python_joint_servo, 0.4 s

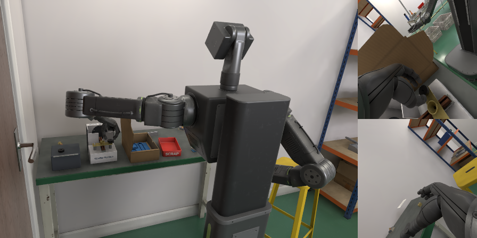R joints -57 15 -7 128 63 43 35, 289 -261 89, 96 28 5, 28 -96 4, 81, tips 13 -10 103, 18 89 104, 3 90 105, -11 90 102, -24 88 86. L joints 90 66 -106 82 131 -70 -90, 481 335 114, 0 0 -100, 7 100 0, 27, tips 12 -19 104, 20 -59 105, 5 -59 105, -8 -35 51, -18 -33 46. Torso joints 716. Base. Camera -693 540 653, 85 -41 -34, -40 -91 8
right.servo_j([-0.989, 0.265, -0.117, 2.242, 1.107, 0.745, 0.604])
right.gripper.move(0.081)
right.move_thumb(0.013, -0.010, 0.103)
right.move_index(0.018, 0.089, 0.104)
right.move_middle(0.003, 0.090, 0.105)
right.move_ring(-0.011, 0.090, 0.102)
right.move_little(-0.024, 0.088, 0.086)
left.servo_j([1.578, 1.152, -1.853, 1.437, 2.287, -1.226, -1.578])
left.gripper.move(0.027)
left.move_thumb(0.012, -0.019, 0.104)
left.move_index(0.020, -0.059, 0.105)
left.move_middle(0.005, -0.059, 0.105)
left.move_ring(-0.008, -0.035, 0.051)
left.move_little(-0.018, -0.033, 0.046)
torso.move(0.716)
base.move(0.000, 0.000, 0.000)

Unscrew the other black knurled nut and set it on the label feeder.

right.servo_j([-0.987, 0.267, -0.119, 2.238, 1.107, 0.749, 0.606])
left.servo_j([1.683, 0.948, -2.111, 1.244, 2.411, -1.428, -2.046])
left.move_ring(-0.008, -0.034, 0.054)
left.move_little(-0.017, -0.032, 0.048)
torso.move(0.717)
